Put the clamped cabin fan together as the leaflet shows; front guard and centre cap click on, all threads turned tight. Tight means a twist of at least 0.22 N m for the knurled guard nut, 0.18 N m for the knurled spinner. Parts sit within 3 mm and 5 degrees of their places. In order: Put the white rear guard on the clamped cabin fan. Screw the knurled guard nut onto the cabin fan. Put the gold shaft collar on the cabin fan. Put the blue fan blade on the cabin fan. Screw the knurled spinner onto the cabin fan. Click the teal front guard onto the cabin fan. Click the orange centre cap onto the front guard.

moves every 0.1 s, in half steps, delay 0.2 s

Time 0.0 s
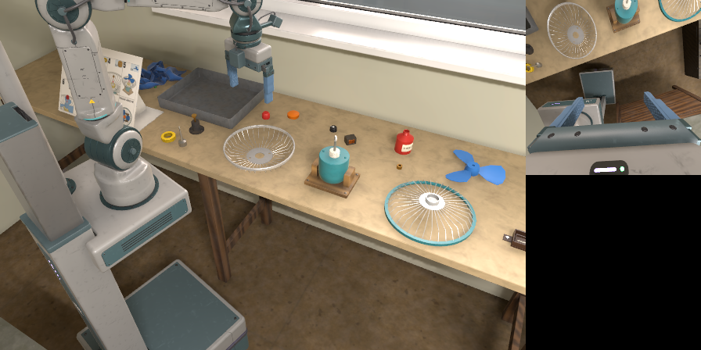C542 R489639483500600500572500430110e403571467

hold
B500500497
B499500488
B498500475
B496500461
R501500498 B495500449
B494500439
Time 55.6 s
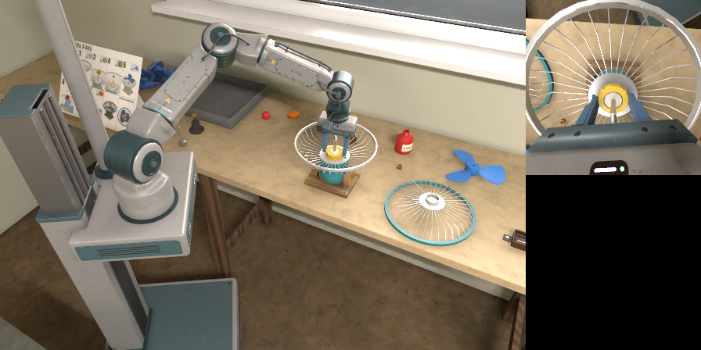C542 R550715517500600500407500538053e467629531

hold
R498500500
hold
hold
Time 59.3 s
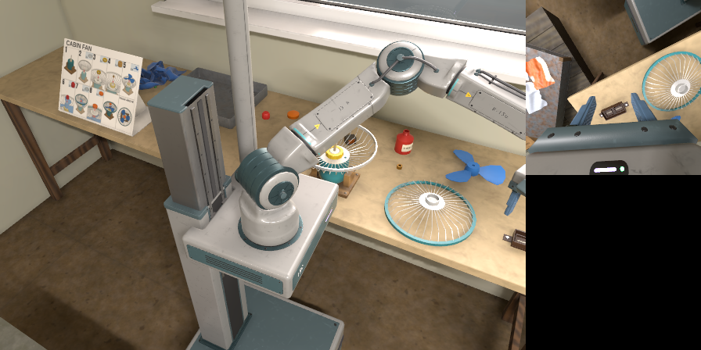C542 R645691414500600500440500580064e573618469

B519499484
R499498504 B509499494
hold
hold
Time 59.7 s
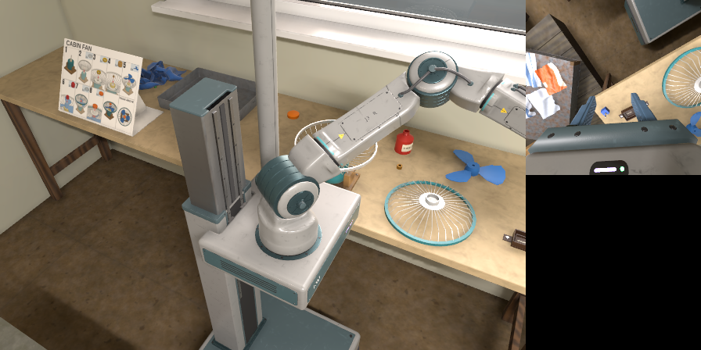C542 R653691399500600500445500583064e586618456

hold
hold
R490506527500492500474 B500500500
R478510558500480500500
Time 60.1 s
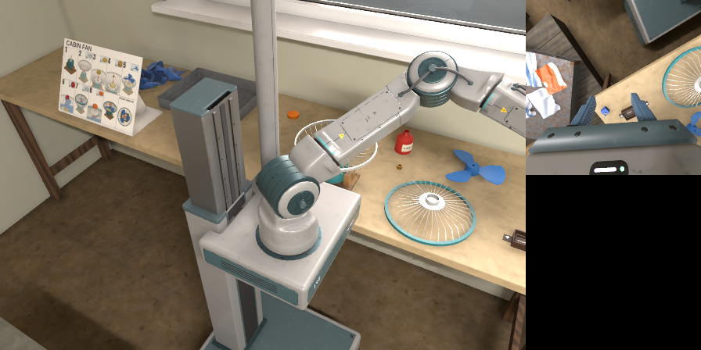C542 R653691399500600500444500583064e587618456

R470516589500462500500
R464518600500448500500
R461520606500438500500e446472559
R461520606500434500500e446474553
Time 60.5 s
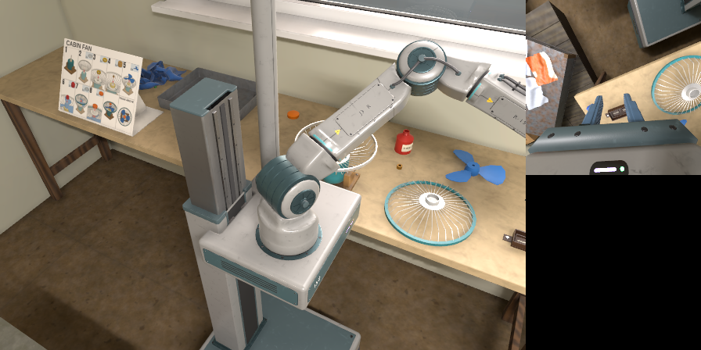C542 R648694414500600500427500568038e579614465

R464520600500432500500e447476544
R467518595500432500500e452474534
R466518590501432501500e456476527
R467516589501432501500e457478522
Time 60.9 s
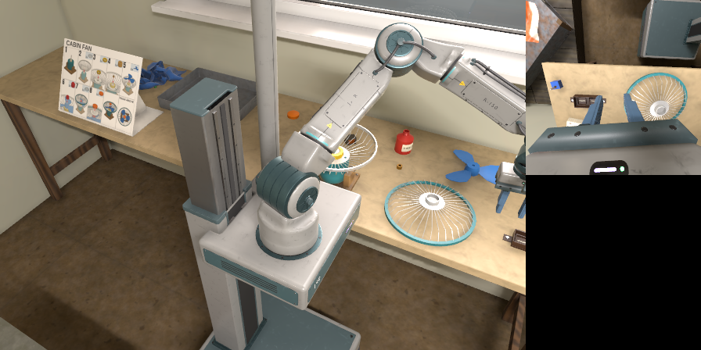C542 R642698433501600500406501533038e571610473

R468518585500432500500
R471516582500432500500
R471516582500430500500
R471516579501432501500
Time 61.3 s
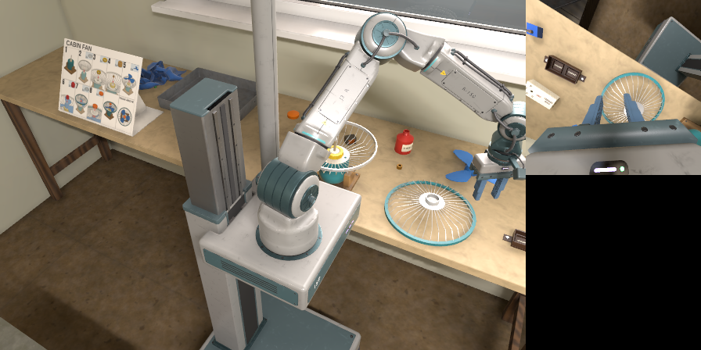C542 R635701450500600500401500486038e562605478

R470516580501432501500
R471514579500432500500e474492514
R471516579500432500500e474494517
R471516579500432500500e479496513
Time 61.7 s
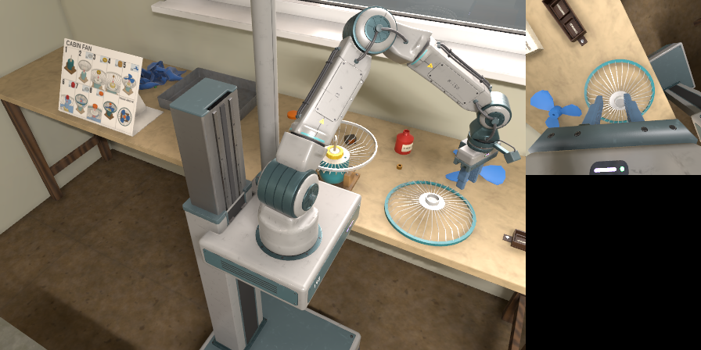C542 R630705467500600500419500441038e556602480

R471516579501432501500e482496510
R471516579500432500500e483498511
R470516580500432500500e484500513
R470516583500432500500e487504513
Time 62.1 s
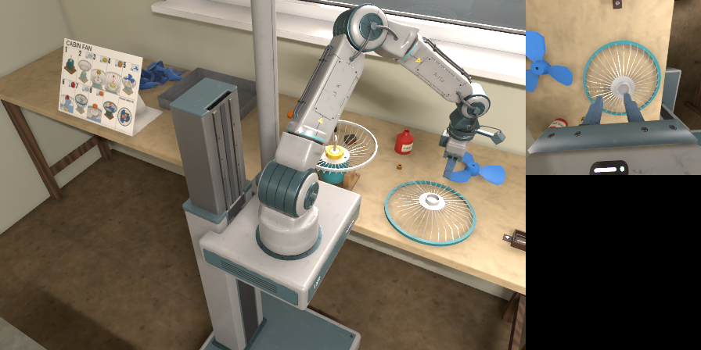C542 R624708485500600500461500408038e551601484

R468516585501430501500e489506514
R467520586501430501500e491510517
R468524588501432501500e493514521
R468530590501432499500
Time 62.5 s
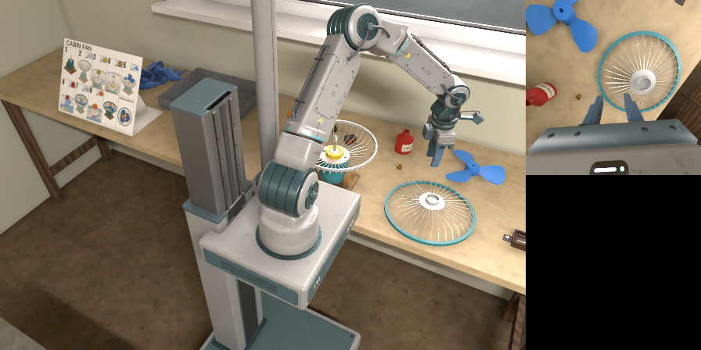C542 R619711500500600500503500400038e549602486

R467540592501432499500
R466554587500434500500
R471572576501438501500
R478586561501442501500
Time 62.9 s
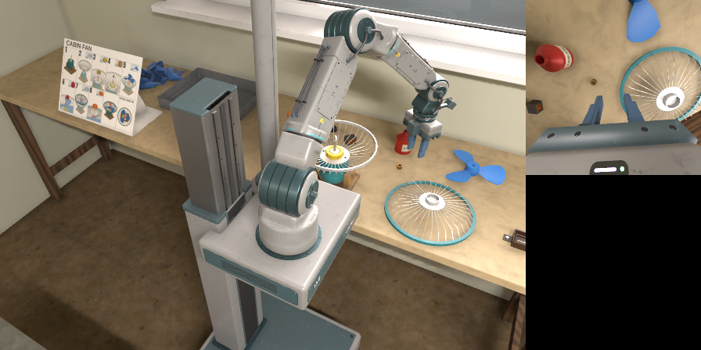C542 R612718518500600500549500413038e548605490

R487584535503458500500
R494570517501474499500
R499542504
R499520501e501516510
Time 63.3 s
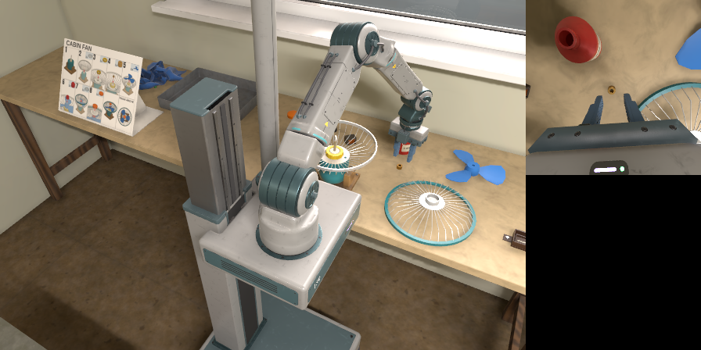C542 R609734529500600500576500435038e552615496

hold
R499502499500500500500
hold
hold
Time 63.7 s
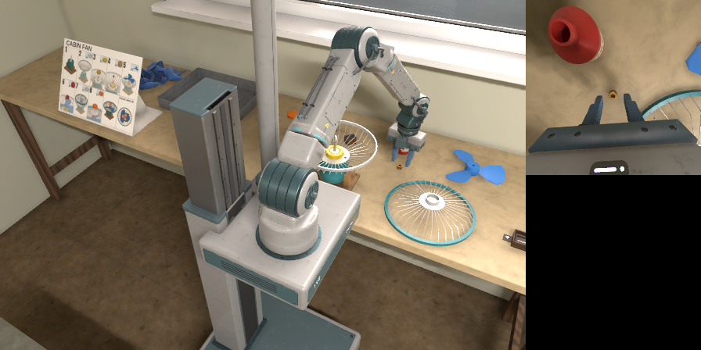C542 R609738530500600500578500437038e553619498

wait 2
R500504500
R499506499
R499510499
R499510499
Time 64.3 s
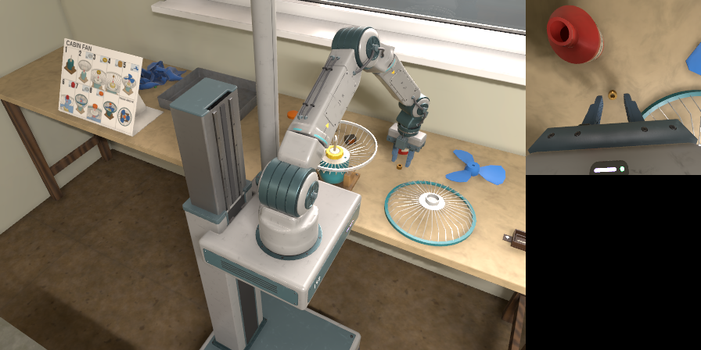C542 R609739529500600500578500437038e554619498

R499510501
R499508501
R500508500
R500510500
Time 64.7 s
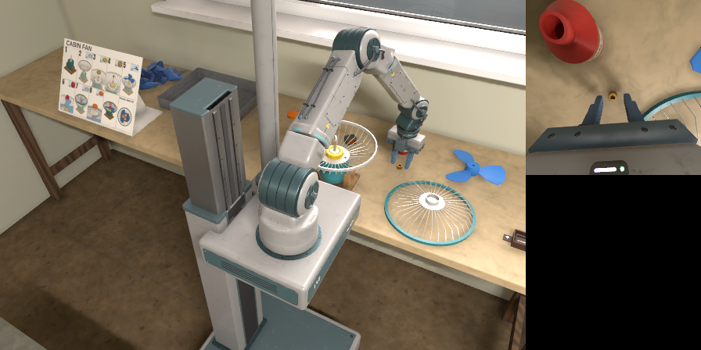C542 R608741529500600500578500437038e554621499

R500510500
R500510500
hold
R500504500
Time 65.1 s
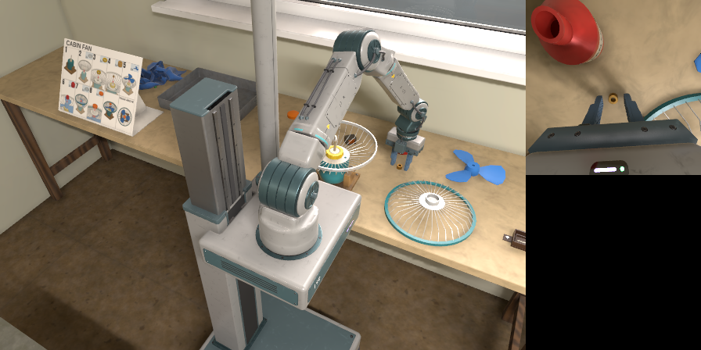C542 R608743530500600500578500437038e555622499

hold
R499500499500500500462
hold
hold
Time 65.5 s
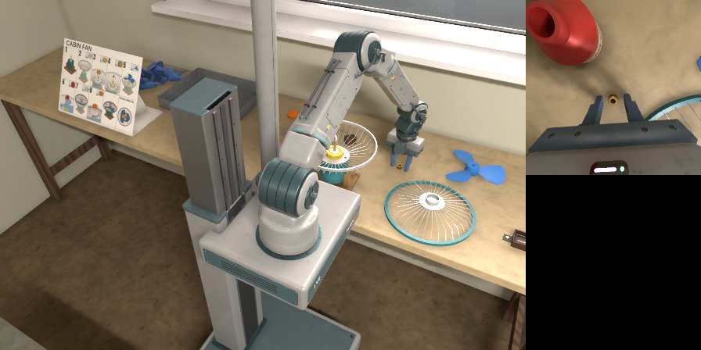C542 R608744530500600500578500437038e555623499

R500500500
hold
hold
R500470500
R497438500
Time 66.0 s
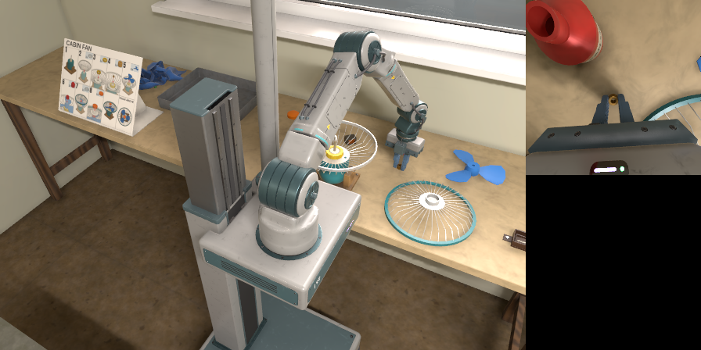C542 R608744529500600500578500437017e555622499

R490406499
R480394494
R470388493e448428470
R459390490
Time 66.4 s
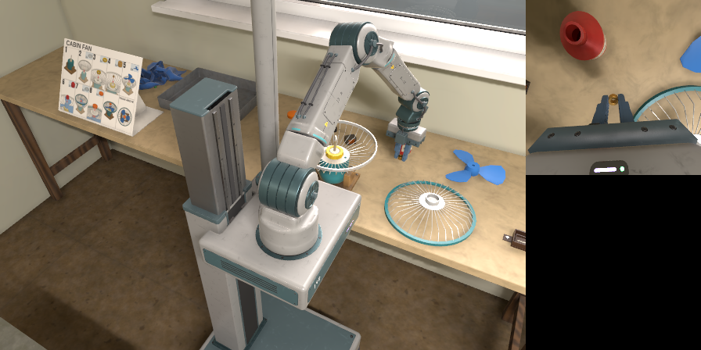C542 R607731529500600500578500437017e552615497

R448398487
R441402486
R429410483
R421416483
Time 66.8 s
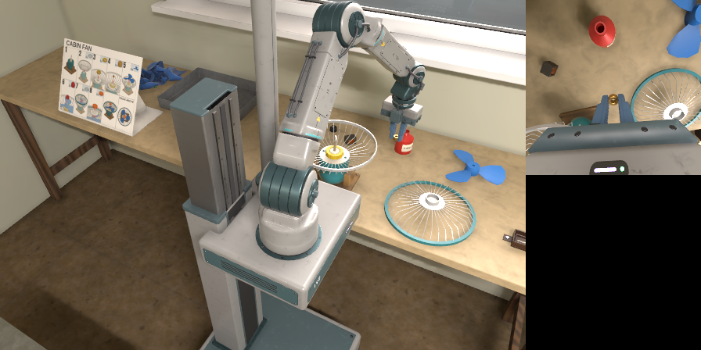C542 R598709527500600501578500437017e541600489

R411426481
R405436478e432448440
R397454475
R391472475
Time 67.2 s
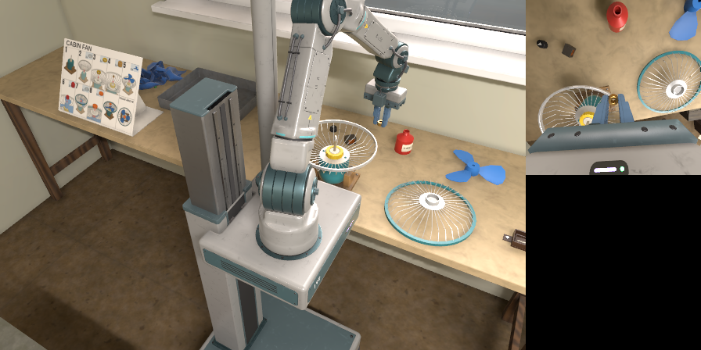C542 R579692523500600501578500437017e524585475

R390494474
R394510475
R415526480
R441534486
